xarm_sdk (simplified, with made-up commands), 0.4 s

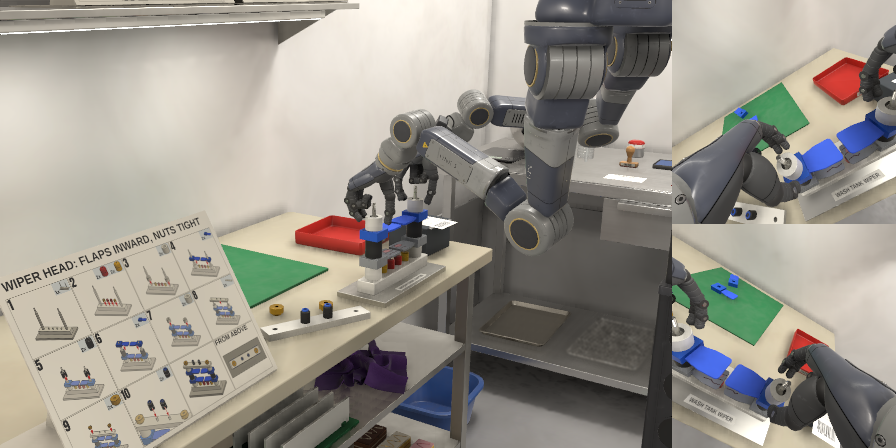R 520 -143 1063, 0 18 -98, 100 1 0, 48, tips 15 15 125, 24 78 126, 6 79 125, -10 40 66, -21 39 59. L 519 38 1059, 0 -17 -99, -100 0 0, 48, tips 15 -15 125, 24 -78 125, 7 -79 126, -10 -41 66, -22 -39 60. Base. Camera -316 1422 1509, 54 -80 -28, -83 -56 0
right.set_servo_cartesian([519.7, -143.0, 1062.9, -179.9, -10.1, 90.4])
right.set_gripper_position(429)
right.move_thumb(15.0, 15.1, 124.6)
right.move_index(24.0, 78.2, 125.7)
right.move_middle(5.9, 79.0, 125.2)
right.move_ring(-10.0, 40.3, 66.2)
right.move_little(-21.2, 39.5, 59.5)
left.set_servo_cartesian([518.6, 37.8, 1059.1, 180.0, -9.8, -90.0])
left.set_gripper_position(427)
left.move_thumb(15.0, -15.3, 124.6)
left.move_index(23.6, -77.9, 125.3)
left.move_middle(6.7, -79.1, 125.8)
left.move_ring(-10.1, -40.6, 66.0)
left.move_little(-21.6, -38.7, 59.5)
base.move(0.0, 0.0, 0.0)

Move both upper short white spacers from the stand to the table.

right.set_servo_cartesian([519.6, -143.2, 1053.2, -179.9, -10.1, 90.4])
right.set_gripper_position(415)
right.move_thumb(14.9, 17.7, 124.6)
right.move_index(24.0, 75.3, 125.7)
right.move_middle(5.9, 76.4, 125.2)
right.move_little(-20.9, 39.5, 59.6)
left.set_servo_cartesian([518.7, 37.2, 1053.1, 180.1, -9.8, -90.0])
left.set_gripper_position(412)
left.move_thumb(14.9, -17.9, 124.6)
left.move_index(23.6, -75.5, 125.3)
left.move_middle(6.7, -76.0, 125.8)
left.move_ring(-10.2, -40.7, 65.7)
left.move_little(-21.4, -38.7, 59.6)
base.move(-0.1, 0.0, 0.0)
